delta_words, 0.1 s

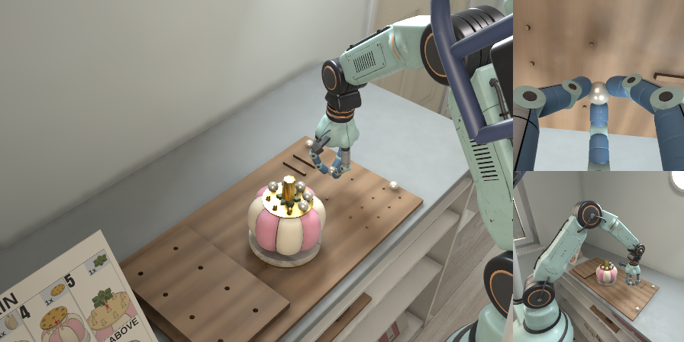R 195 886 1050, 0 100 0, -42 0 91, 16, tips 0 -16 147, 14 8 146, -14 9 147. Base. Camera 970, 1 65 76, 100 -2 0

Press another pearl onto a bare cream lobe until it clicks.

R left 18 up 45 near 19 cw 3 close 14t500506497i493496496m507495496
